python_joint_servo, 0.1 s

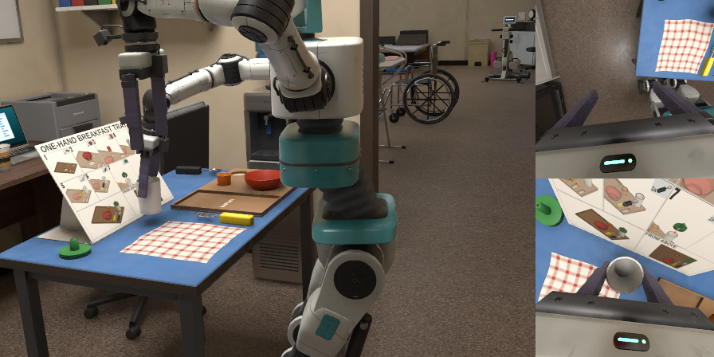R joints 89 23 -101 85 79 -73 62, 552 -91 862, 21 1 -98, 4 -100 0, 70. L joints -6 120 24 112 124 -93 31, 348 366 1109, 0 0 -100, 0 -100 0, 128. Torso joints 357. Base. Camera -89 1482 1331, 17 -95 -26, -98 -17 -4
right.servo_j([1.556, 0.399, -1.757, 1.481, 1.385, -1.279, 1.089])
right.gripper.move(0.070)
left.servo_j([-0.099, 2.087, 0.425, 1.960, 2.161, -1.630, 0.547])
left.gripper.move(0.128)
torso.move(0.357)
base.move(0.000, 0.000, 0.000)

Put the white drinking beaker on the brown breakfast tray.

right.servo_j([1.583, 0.429, -1.740, 1.516, 1.403, -1.307, 1.084])
right.gripper.move(0.061)
left.servo_j([-0.098, 2.087, 0.425, 1.962, 2.161, -1.631, 0.548])
